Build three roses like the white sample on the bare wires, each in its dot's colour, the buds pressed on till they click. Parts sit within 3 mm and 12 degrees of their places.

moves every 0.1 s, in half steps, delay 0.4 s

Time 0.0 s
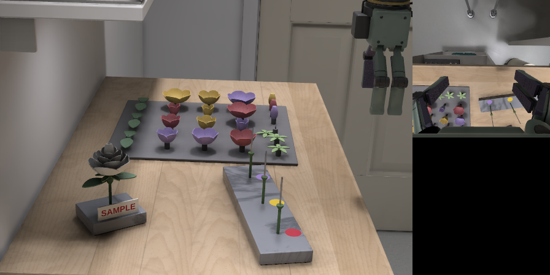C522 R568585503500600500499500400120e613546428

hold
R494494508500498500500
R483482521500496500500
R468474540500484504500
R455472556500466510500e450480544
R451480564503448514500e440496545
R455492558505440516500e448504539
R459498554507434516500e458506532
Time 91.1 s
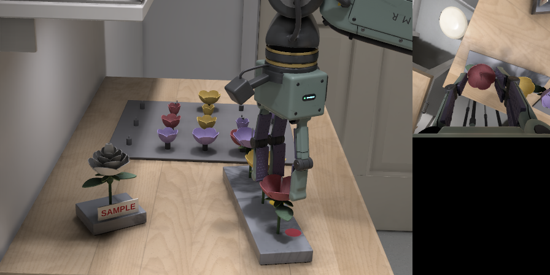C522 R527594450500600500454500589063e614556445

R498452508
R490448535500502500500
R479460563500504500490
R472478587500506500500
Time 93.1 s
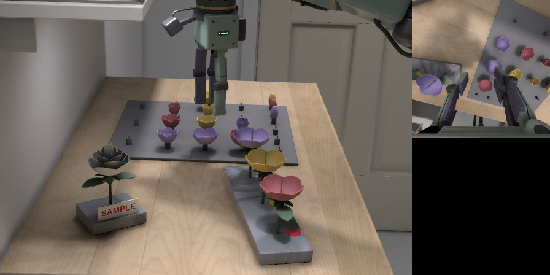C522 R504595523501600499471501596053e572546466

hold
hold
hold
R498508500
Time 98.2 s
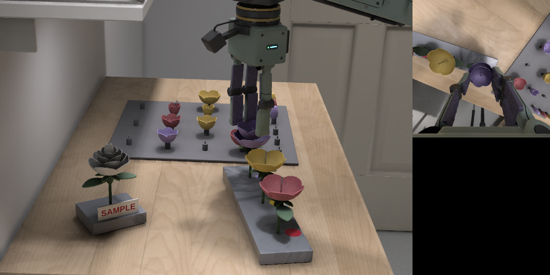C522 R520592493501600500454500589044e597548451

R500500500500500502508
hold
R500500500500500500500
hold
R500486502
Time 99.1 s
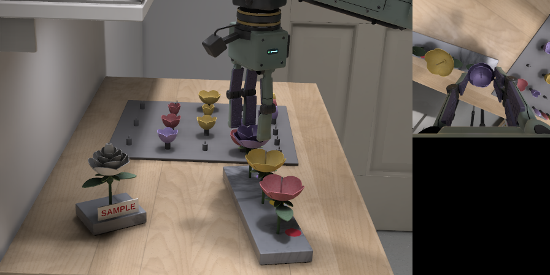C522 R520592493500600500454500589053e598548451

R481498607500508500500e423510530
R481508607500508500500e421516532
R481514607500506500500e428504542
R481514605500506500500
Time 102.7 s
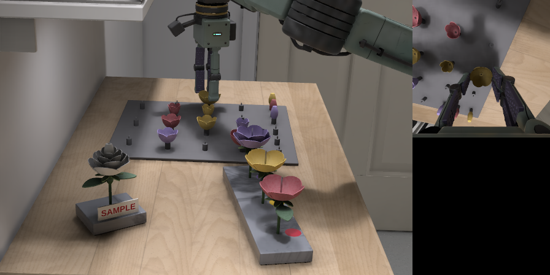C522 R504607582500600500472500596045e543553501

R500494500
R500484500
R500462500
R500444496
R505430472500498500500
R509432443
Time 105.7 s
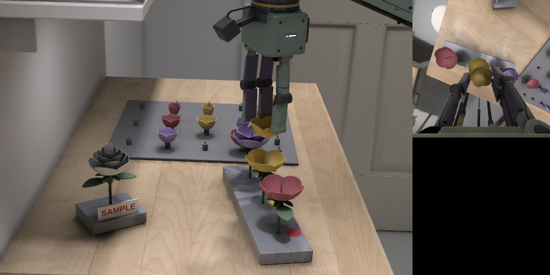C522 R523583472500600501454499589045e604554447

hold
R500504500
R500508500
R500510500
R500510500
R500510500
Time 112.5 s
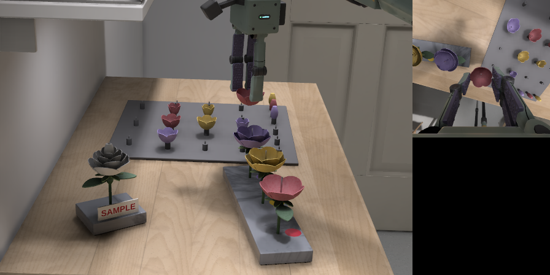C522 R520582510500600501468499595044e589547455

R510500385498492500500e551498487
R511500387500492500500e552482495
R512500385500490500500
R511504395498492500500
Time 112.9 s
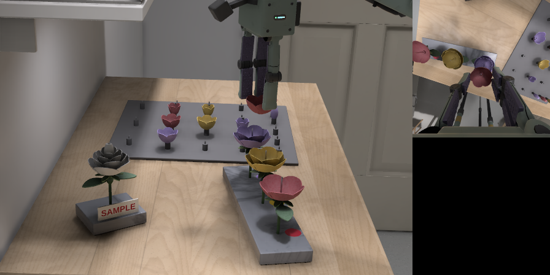C522 R523579486500600500463500593044e600552449

R510510411498494500500
R505520438498496500500
R504530462
R501522486
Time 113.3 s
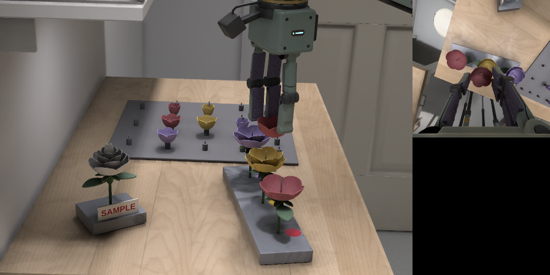C522 R525579462500600501457499590044e609551447

hold
hold
hold
hold
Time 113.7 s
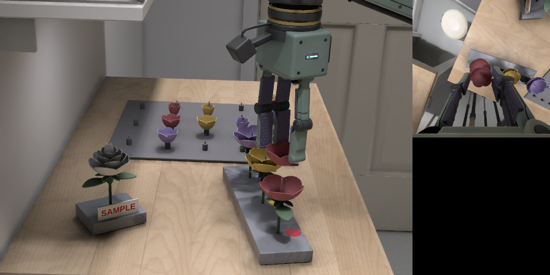C522 R527584450500600501455499589044e612554446

R498504500
R498508500
R498512500
R500510500500498500500
R500510500
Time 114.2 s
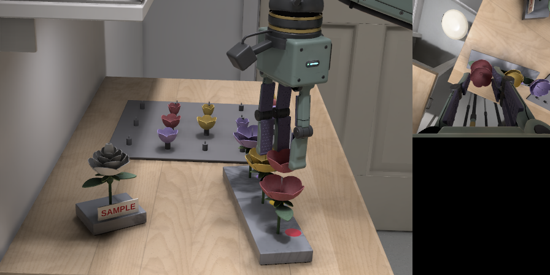C522 R527584450500600500455500589044e612554446

R500510500500500500500
R500514500
R500518500
R500520500
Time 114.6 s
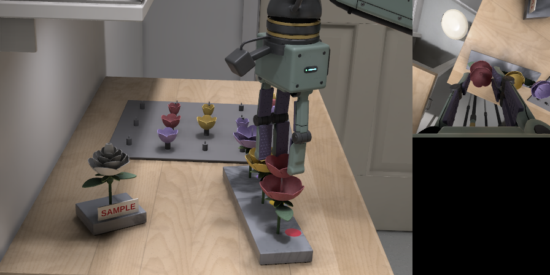C522 R526586450500600500454500589044e612555446

R500520500
R500514500
R500506500
R500502500
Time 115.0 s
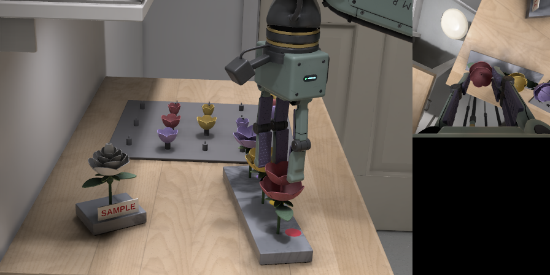C522 R526590450500600500454500589044e612556445

hold
hold
hold
R500500500500500500508
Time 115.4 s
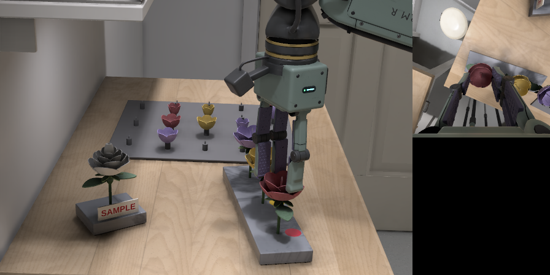C522 R526592450500600500454500589044e613557445

hold
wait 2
R498486502
R496460506
R487450527500502502489
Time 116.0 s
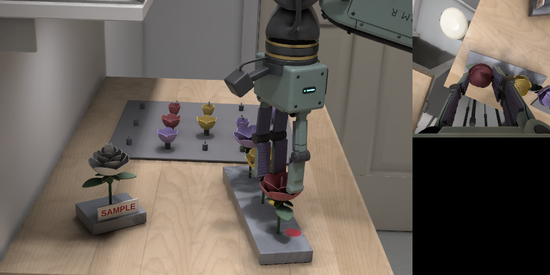C522 R526592450500600500454500589052e613557444

R471464559498504506500
R456482584496506508500
R453492596496506508500
R453498596496506510500
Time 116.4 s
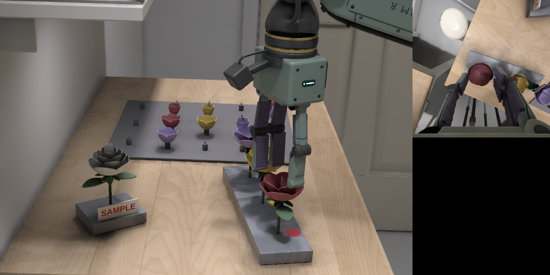C522 R526587451500600500454500589053e611554446

R453500596498508510500
R451502597498508510500
R451504596496506510500
R451510596496506510500
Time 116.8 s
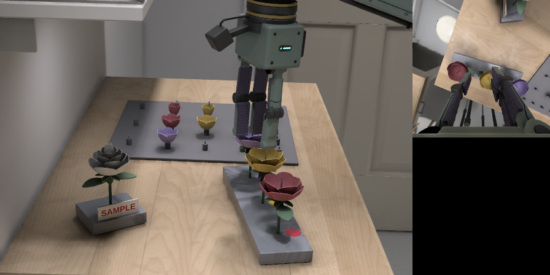C522 R517583469494600498458500591042e602551449

R453514594496508510500
R453520596498508510500
R453524596498506510500e433508531
R453530594496506508500e423532530
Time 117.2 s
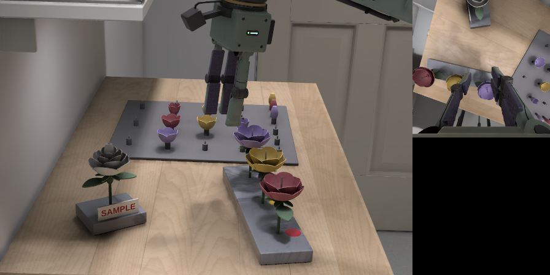C522 R506584489487599495463499593042e591548454

R454534590496506508500e426534534
R458538582496506508500
R465540570496506508500
R474540549498504506500
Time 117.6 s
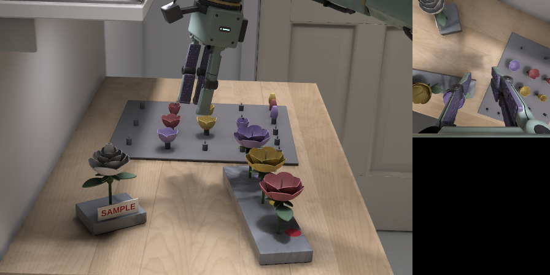C522 R496588510480598494467499595042e576550461

R485542529500502504500
R495532512
R498516504
R500504500
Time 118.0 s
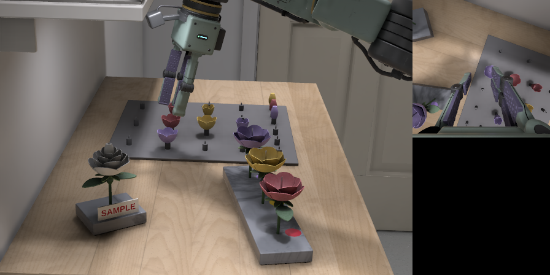C522 R488597526475596492471501596042e565553468

hold
hold
R498512500
R496526500
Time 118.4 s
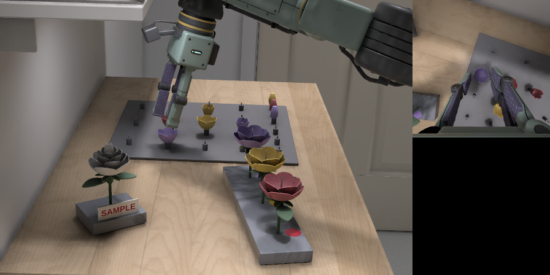C522 R487602529474596492472500596042e564555468

R498530500
R500524502
R500514500
hold
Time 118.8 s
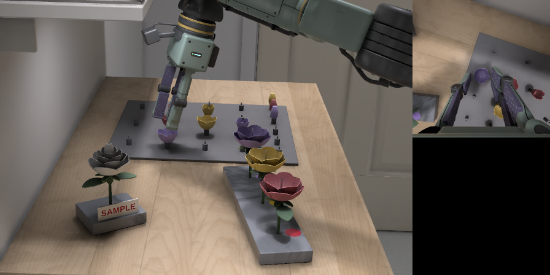C522 R486605528474596492472500596042e564556468

R500500500
R500498500500500500491
hold
R500500500
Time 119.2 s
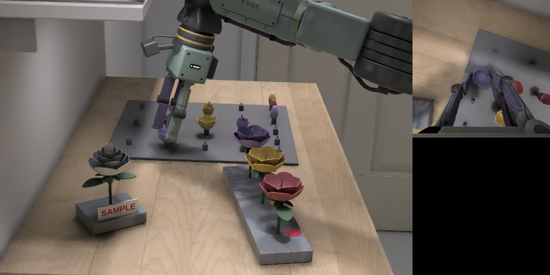C522 R486608529474596492472500596042e563558467

hold
hold
hold
R500494500
R500484500
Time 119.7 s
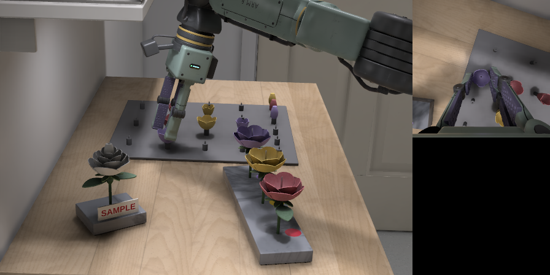C522 R486608529474596492472500596035e563558467

R500464500
R504444498
R515426485500498500500
R530420466500494500500
R550430448500492500500
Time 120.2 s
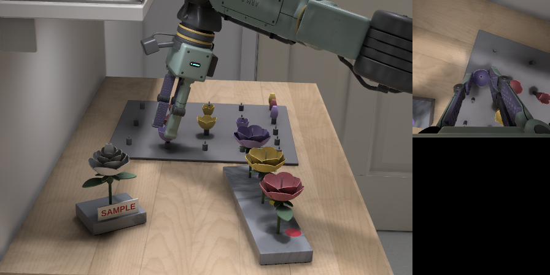C522 R486605529474596492472500596034e564556468

R563448435500490500500
R569462429500488500500
R571466427500488498500e576498454
R572470422500488498500
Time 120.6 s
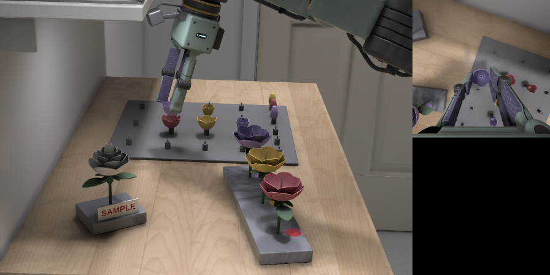C522 R491590524474596492469500595034e571549465

R572480424500488498500
R567494431500490498500
R555510443500492498500
R538526460500492498500
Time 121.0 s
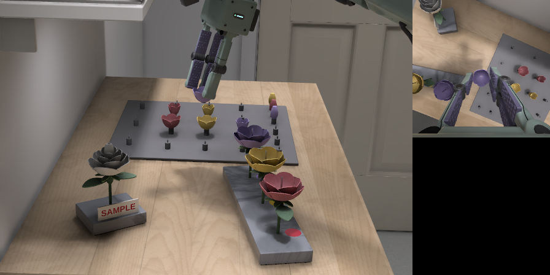C522 R505582509474596490462500592034e588548456

R521532477
R510522490
hold
R500500500
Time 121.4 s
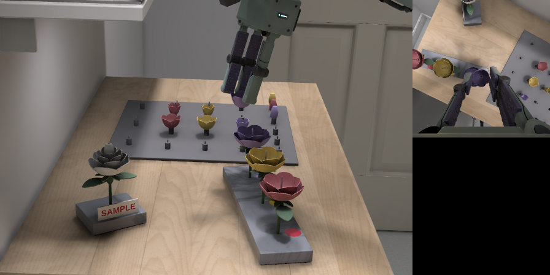C522 R518581496475596488456500590034e602551449

hold
hold
R500504500
R500508500
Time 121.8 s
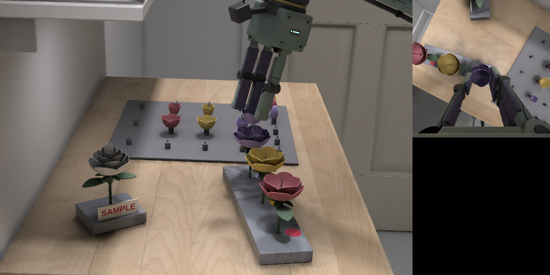C522 R520585494476596488454500589034e603552448

R500510500
R500510500
R500510500
R500510500
R500510500
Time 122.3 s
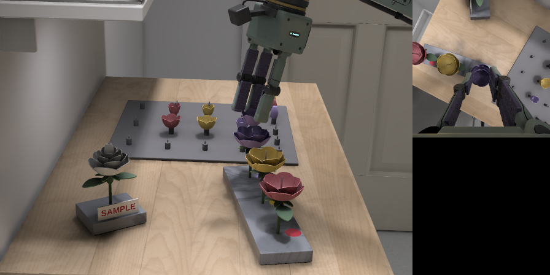C522 R520586494476596488454500589034e603553448

R500510500
R500508500
hold
R500502500
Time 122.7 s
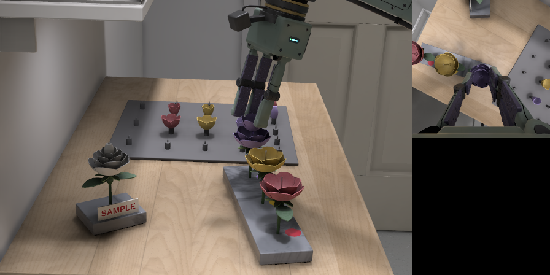C522 R520588494476596488454500589034e603554447

hold
hold
hold
R500500500500500502507
hold
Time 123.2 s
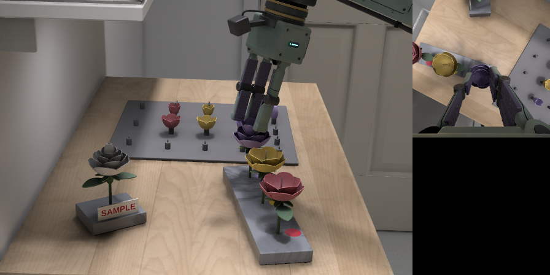C522 R520590494476596488454500589034e603554447

R500500500500500500500
hold
R498486504
R497462512500502498500
R490458537502504494500
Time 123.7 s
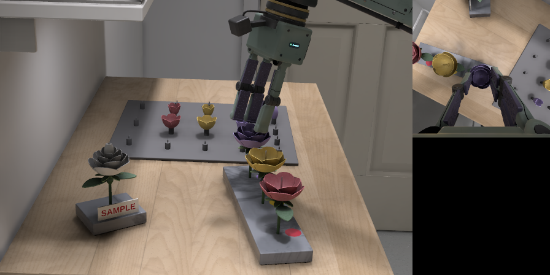C522 R520590494475596488454500589041e604554447

R477478569504506490500
R467502596503510486500
R467518600503510486500
R467526602505510486500e406500547
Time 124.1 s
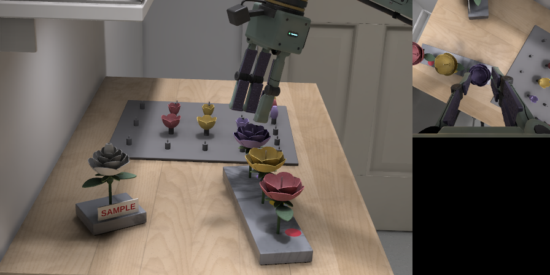C522 R519584497477597489455500590041e600551449

R467532600507510486500
R469536598507510486500
R469538598507510488500
R472540587506510490500
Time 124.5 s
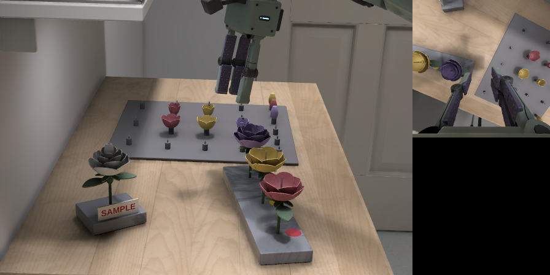C522 R512586518487599493462502592041e581547459

R477542571506508492500
R482542551504506494500
R489542531504504498500
R495534516502502500500
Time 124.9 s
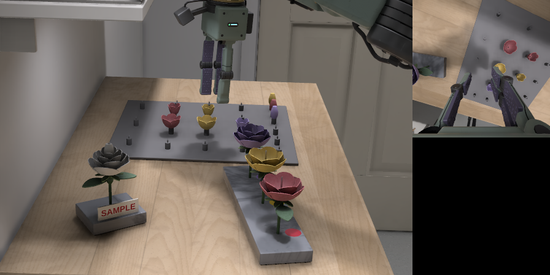C522 R506594538497600498469501595041e564550471

R498516504
hold
hold
hold
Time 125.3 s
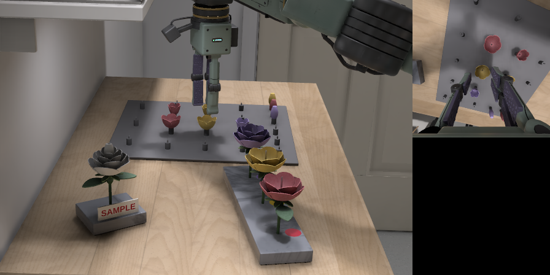C522 R503603546500600500472500596041e558554475

R500510500
R498518500
R498520500
R500516500
R500510500
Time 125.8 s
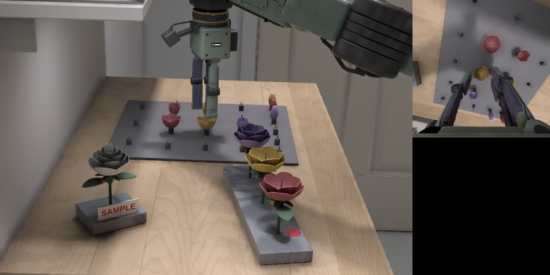C522 R503604546500600500472500596041e558554475

hold
R500500500
R500500500500500500492
hold
